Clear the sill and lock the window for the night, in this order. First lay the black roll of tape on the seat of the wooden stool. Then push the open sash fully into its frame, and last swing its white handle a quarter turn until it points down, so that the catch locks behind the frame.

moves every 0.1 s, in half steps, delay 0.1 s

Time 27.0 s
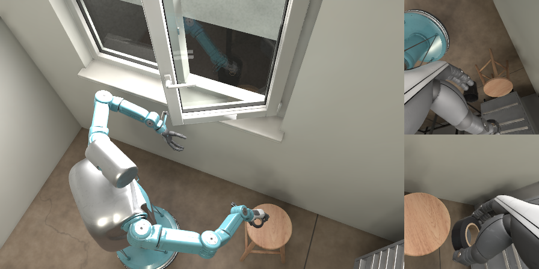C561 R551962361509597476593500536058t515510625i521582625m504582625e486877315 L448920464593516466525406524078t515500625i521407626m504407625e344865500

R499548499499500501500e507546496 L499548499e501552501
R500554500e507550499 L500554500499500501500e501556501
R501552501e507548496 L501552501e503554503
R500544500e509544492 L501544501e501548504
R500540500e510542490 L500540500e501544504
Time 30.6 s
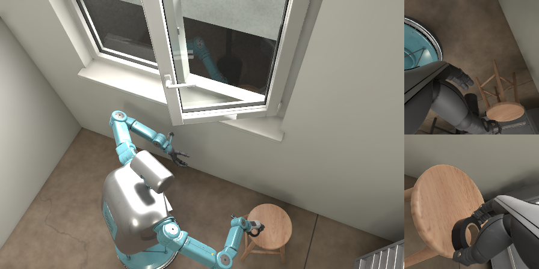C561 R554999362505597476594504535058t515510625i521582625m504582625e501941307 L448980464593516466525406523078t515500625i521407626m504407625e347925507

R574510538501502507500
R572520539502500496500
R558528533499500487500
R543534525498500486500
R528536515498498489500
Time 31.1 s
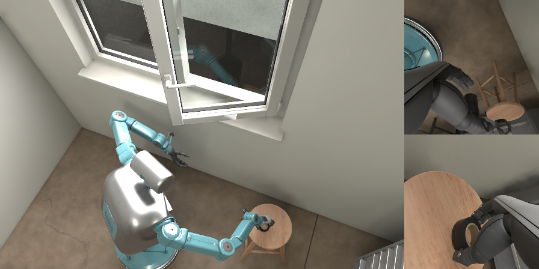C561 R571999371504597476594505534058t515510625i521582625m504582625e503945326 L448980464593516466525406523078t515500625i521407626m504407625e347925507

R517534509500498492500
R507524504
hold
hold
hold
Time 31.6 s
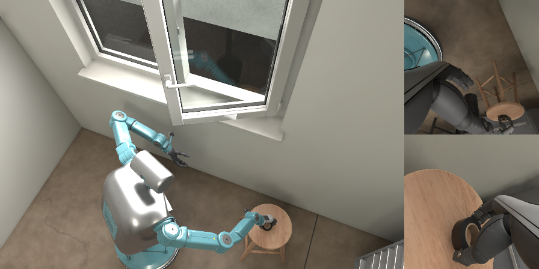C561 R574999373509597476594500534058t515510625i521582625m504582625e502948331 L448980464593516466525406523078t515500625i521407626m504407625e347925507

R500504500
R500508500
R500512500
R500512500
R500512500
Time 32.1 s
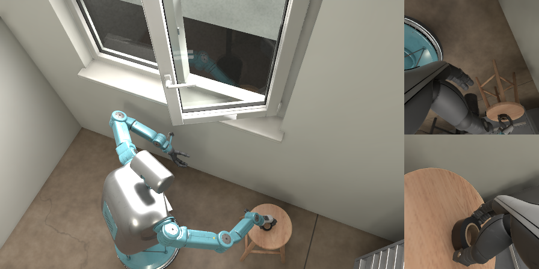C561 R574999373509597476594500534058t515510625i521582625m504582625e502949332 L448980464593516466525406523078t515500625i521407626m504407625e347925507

R499512499
R499512501
R500500500
hold
hold
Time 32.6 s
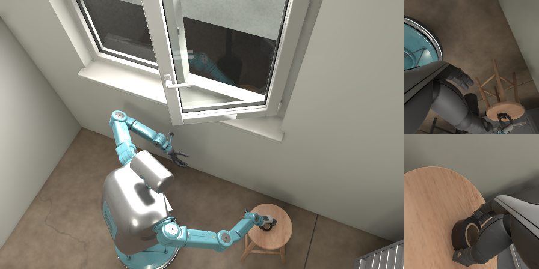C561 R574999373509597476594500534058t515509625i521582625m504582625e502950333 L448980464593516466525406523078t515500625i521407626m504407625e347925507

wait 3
Rt501524496i500485498m500492498
Rt500508500i500495500m500497500
Rt500499500i500501500m500501500
Rt500499500
Rt500499500i500502500m500502500
Rt500499500i500503500m500503500
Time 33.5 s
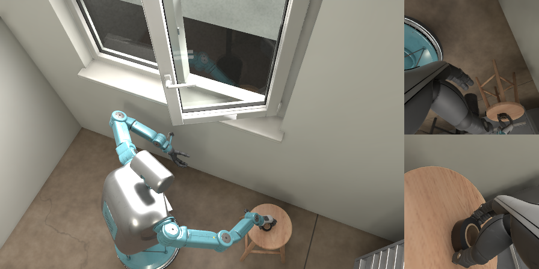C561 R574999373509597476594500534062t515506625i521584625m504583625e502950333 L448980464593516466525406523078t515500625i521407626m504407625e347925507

Rt500495500i500508500m500508500
Rt500493500i500511500m500509500
Rt500495500i500508500m500506500
Rt500498500i500502500
hold
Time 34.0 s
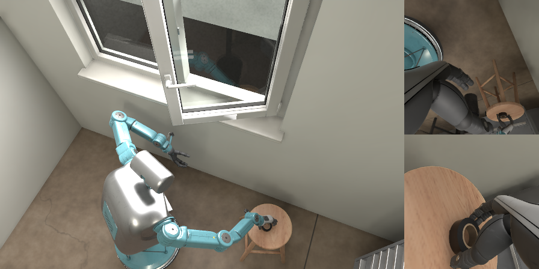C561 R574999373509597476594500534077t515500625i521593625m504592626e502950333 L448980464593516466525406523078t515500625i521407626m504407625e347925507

hold
R500496500 L500496500
R500486500e497486503 L500486500e496494496
R500472500e491472508 L500474500e493486493
R500458500500500497500e487460515 L499464499501500499500e490478490
R500452500e485452517 L500454500e489474488
R500444500e487446512 L500446500e488468490
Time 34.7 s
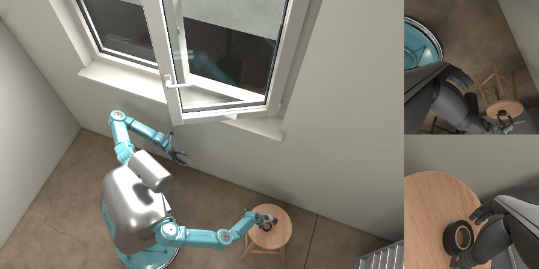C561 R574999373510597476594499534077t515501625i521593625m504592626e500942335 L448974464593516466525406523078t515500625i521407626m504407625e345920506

R499446501e485450517 L500446500e490470490
R500454500e481456523 L500454500e490472490
R500460500e478460532 L500460500e492474488
R501454501e478458529 L500458500e493474490
R501446501501500499500e481454521 L500460500e493474490
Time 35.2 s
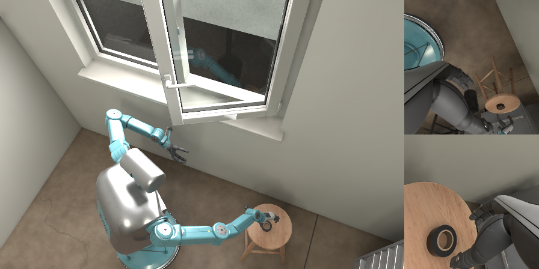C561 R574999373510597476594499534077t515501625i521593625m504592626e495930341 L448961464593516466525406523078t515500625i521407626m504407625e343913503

R503436500503500497500e486448505 L500460500e493474490
R504430502503500494500e490444495 L500458500e493472490
R504432502503500494500e489448500 L500460500e493474490
R503432503503500494500e487448501 L500462500e495474489
R503426503503500494500e490444498 L500460500e495472489
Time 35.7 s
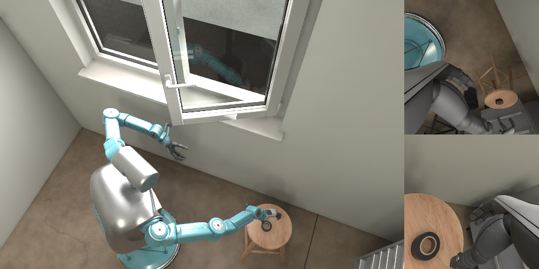C561 R575997373513597478594495535077t515501625i521593625m504592626e492916341 L448950464593516466525406523078t515500625i521407626m504407625e341906500

R504424502e490442498 L500456500e495470489
R503428500502500496500e490446498 L500460500e496472490
R503430503503500494500e490446498 L501462501e496474490
R501432501e487446501 L500462500e498474489
R501442501503500497500e480456522 L500468500e498476489
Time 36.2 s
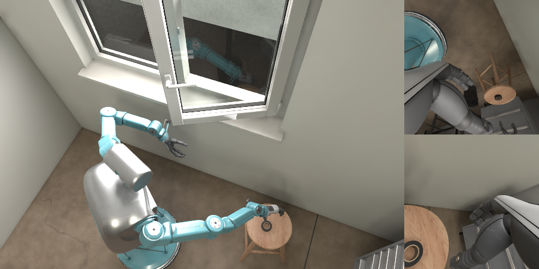C561 R577977374518596480593490534077t515501625i521593625m504592626e489901341 L448939464593516466525406523078t515500625i521407626m504407625e340898497

R501462501e472470546 L500478500499500501500e498482489
R500482500e482486533 Le500496492
hold
hold
L501498501
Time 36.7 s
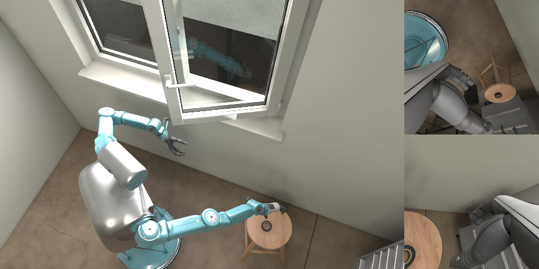C561 R577971374518597481593489534077t515501625i521593625m504592626e485897347 L448936464593517466525406524078t515500625i521407626m504407625e340897496

hold
L500498500m500502500
L499486490497498500500t500494500i500506500m500507500
L499466479493494501500t500489500i500511500m500512500
L503436465486490502500i500511500m500512500
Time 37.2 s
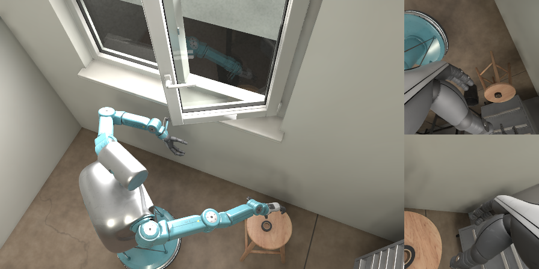C561 R577971374518597481593489534077t515501625i521593625m504592626e485897347 L448934463593516467525406524076t515499625i521408626m504409625e340896496

L506410453480486505500t500490500i500511500m500512500
L509392454479484506500t500490500i500510500m500505500
L511384459479484506500t500491500i500505500m500505500
L515382469479484506500t500498500i500504500m500503500
L516382476480482505500t500497500
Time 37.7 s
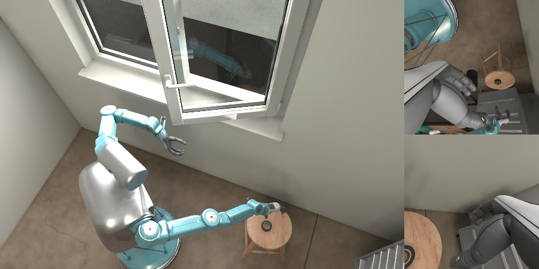C561 R577970374518596481593489534077t515501625i521593625m504592626e485897347 L450908452596516477525414544044t515483625i521424626m504423625e349895499

L515380483483480502500t500497499i500505499
L514380489483478499500t500499500i501501500
L513380491483476497500t500499500
L510380493483474494500
L504380496483470491500i500499500
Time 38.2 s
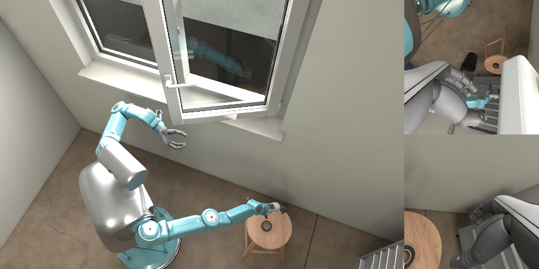C561 R577970374518596481593489534077t515501625i521593625m504592626e485897347 L454876449599514494515422561040t515481625i521426626m504425625e368887501

L500382497482466487500
L496388498482464484500
L494394500484464483500
L490400504485462481500
L488406511485462481500
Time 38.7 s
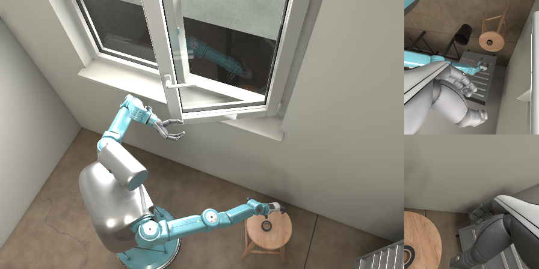C561 R577970374518596481593489534077t515501625i521593625m504592626e485897347 L453846450597503524484432572040t515481625i521426626m504426625e382870501

L487414521486464483500
L485422531486466483500
L486440538491472484500
L487460545493482490500
L490480545497490494500e469500510
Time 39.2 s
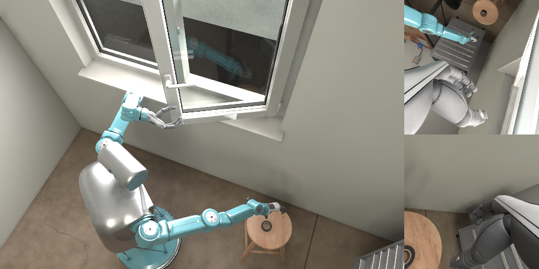C561 R577970374518597481593489534077t515501625i521593625m504592626e485897347 L449826458586493551454445570040t515481625i521426626m504426625e384859500

Re499500501 L494492541497494497500
L497496538497494497500
L499498542497494497500
L500500555494492497500
L501500568493490498500t502504500
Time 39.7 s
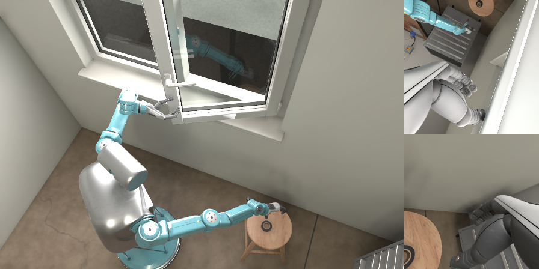C561 R577970374518597481593489534077t515501625i521593625m504592626e485897347 L448824470582492557448448568037t514478624i521426626m504426625e376862503

L502498575493488496500t502505500
L503498579493486496500
L506500577493486496500t502505501
L508500572493488496500
L509498568493488496500t501502501
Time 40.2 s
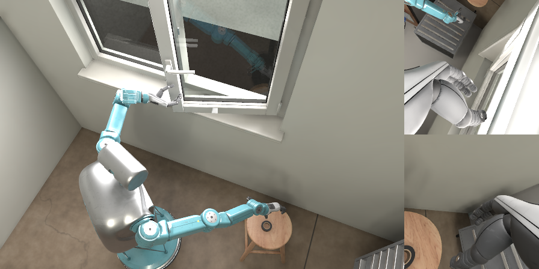C561 R577970374518597481593489534077t515501625i521593625m504592626e485897347 L448823490575494566439455565041t515482624i521426626m504426625e368867504

L511498564493488496500
L512498560495490494500t500499500
L512500557496490496500
L512500554496490496500t500499499
L513498551494490497500t500499499
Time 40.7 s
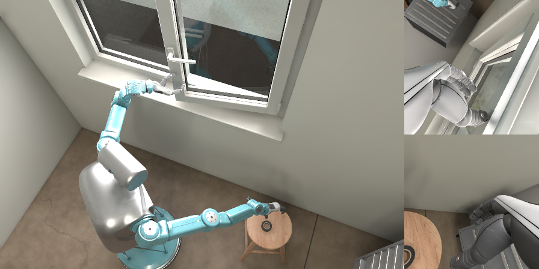C561 R577970374518597481593489534077t515501625i521593625m504592626e485897347 L451823505569494572432460562041t515482625i521426626m504426625e367870504

L513498548494492497500
L514498544496492496500
L513500540497494497500
L512500536497494497500
L512498533497494497500t500501501
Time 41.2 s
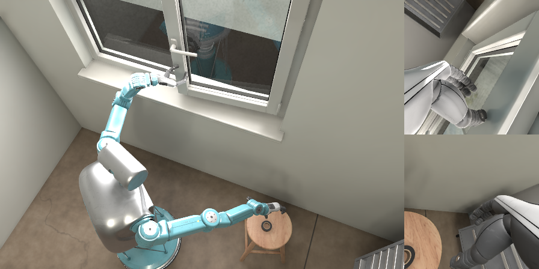C561 R577970374518597481593489534077t515501625i521593625m504592626e485897347 L454823518563496578426465558039t515480624i521426626m504426625e368871504

L512498530497494497500
L509498527497494497500
L506500524
L505500517499498499500
L502500511
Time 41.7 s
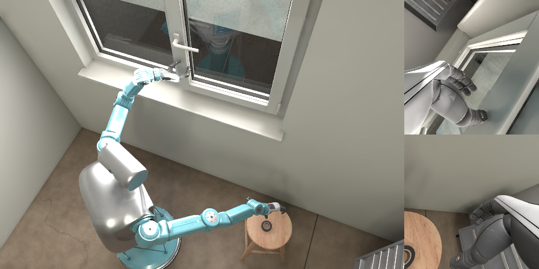C561 R577970374518597481593489534077t515501625i521593625m504592626e485897347 L456822526559496581423468555040t515480625i521426626m504426625e370871504

L503498506
hold
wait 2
L501500501
L503500506
L504500510t500500499
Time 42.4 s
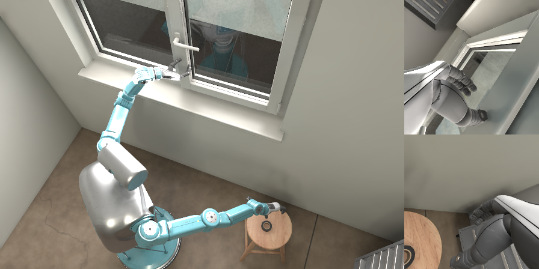C561 R577970374518597481593489534077t515501625i521593625m504592626e485897347 L457822527559496581422469555040t515481625i521426626m504426625e371871504

L504502513
L505502511
L504500510
L505500511
L505500514
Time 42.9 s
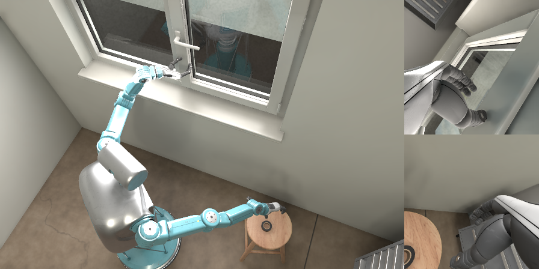C561 R577970374519597481593489534077t515501625i521593625m504592626e485897347 L458822529559496581422469555039t516480624i521426626m504426625e371870504

L501502501t499502501
L503504500500500500500
L501502501
hold
Lt499502501
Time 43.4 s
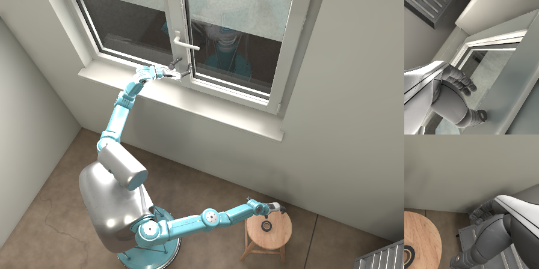C561 R577970374518597481593489534077t515501625i521593625m504592626e485897347 L458822529558496581422469554039t515480624i521426626m504426625e371871504

hold
L499500499
L493496484
L484488463499500499500
L476466437497500497500t500500499
L474442423493500496500t501499499
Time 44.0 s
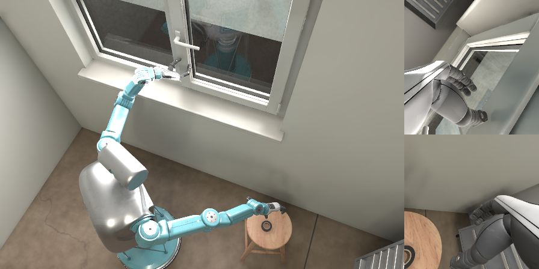C561 R577970374518596481593489534077t515501625i521593625m504592626e485897347 L455820524558496581422470554041t514482625i521426626m504426625e371869504

L481418430490498495500
L490402446489496494500
L500392465490494490500
L508388479493492487500
L517388492498488486500
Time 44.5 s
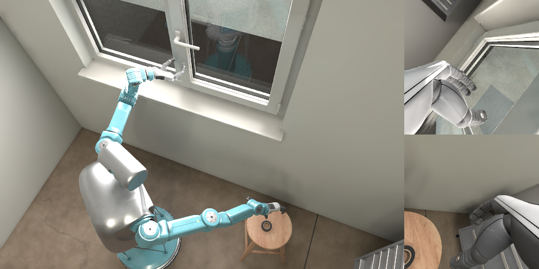C561 R577970374519596481593489534077t515501625i521593625m504592626e485897347 L452796509555499583418480554040t515481624i521426626m504426625e384850499

L527394502502484484500
L538404520508478482500
L544422535513474479500
L548456548516474479500
L546488552515476483500
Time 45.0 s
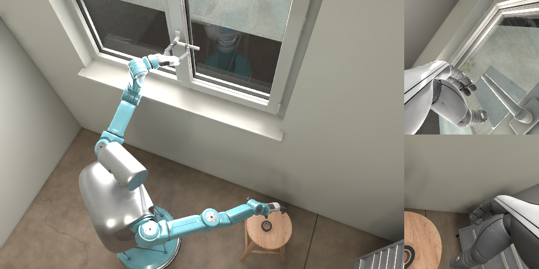C561 R577970374519596481593489534077t515501625i521593625m504592626e485897347 L460771514538488591408491538040t515481624i521426626m504426625e394836489

L537518548510484490500
L523532536507492496500
L512536524504498502500
L508536517504500507500
L507536516505500511500
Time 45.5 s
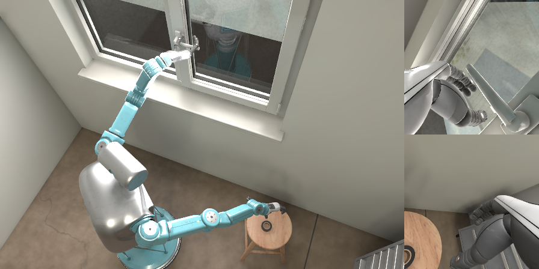C561 R577970374518596481593489534077t515501625i521593625m504592626e485897347 L467776524528480594404493528040t515481624i521426626m504426625e395842491

L506540519505500517500
L509548522508500526500i502500500
L511556523509498536500i504500500
L506558524513496543500i505500500
L502556526516496546500i506500500
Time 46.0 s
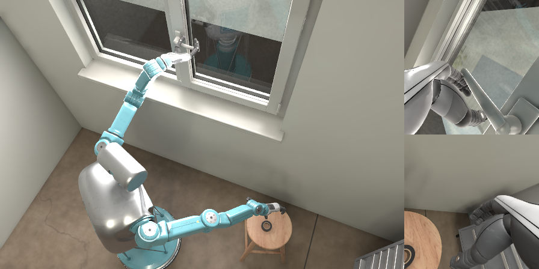C561 R576970373519597482593489534077t515501625i521593625m504592626e485897347 L467780524533477592407477528040t515481624i517426625m504426625e393843493

L499554528517498547500i507500500
L495552530517498547500
L491552528517496547500i507500501
L485550528518494549500i507500501
L481548526518496549500i508500501
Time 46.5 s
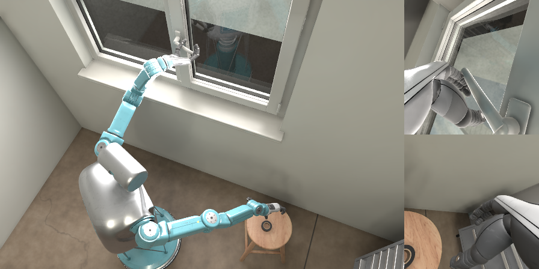C561 R577971373518597482593489534077t515501625i521593625m504592626e485897347 L467787524540477589420445523040t515481624i518426625m504426625e392840492

L477544528518496546500
L471542527518496546500
L467538526518496546500i507499500
L464534526518498546500i507499500
L461532523517498544500
